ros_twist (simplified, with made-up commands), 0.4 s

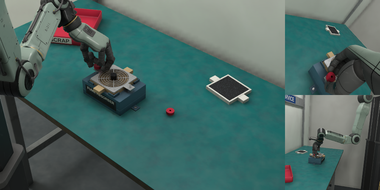R 511 -118 100, 1 0 -100, -4 -100 0, 30, tips 20 32 148, 31 81 150, 8 81 150, -13 49 80. Base. Camera -693 -530 992, 76 16 -63, 21 -98 1

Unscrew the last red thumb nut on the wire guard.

twist: {linear: {x: 0.002, y: 0.000, z: 0.000}, angular: {x: -0.02, y: -0.01, z: -0.60}}
gripper: {position: 0.030}
thumb: {thumb_x: 0.000, thumb_y: 0.000, thumb_z: 0.000}
index: {index_x: 0.000, index_y: 0.000, index_z: 0.000}
middle: {middle_x: 0.000, middle_y: 0.000, middle_z: 0.000}
ring: {ring_x: 0.000, ring_y: 0.000, ring_z: 0.000}
cmd_vel: {linear: {x: 0.000, y: 0.000}, angular: {z: 0.000}}
